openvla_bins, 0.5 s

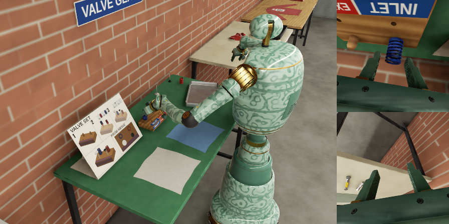R 536 -417 2446, -13 47 87, -96 16 -23, 55. L -148 9 1955, -51 34 79, -68 40 -61, 48. Base. Camera 1151, 0 -84 -54

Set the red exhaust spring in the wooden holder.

128 165 153 128 128 128 128 165 99 103 106 143 111 111 128 128 128
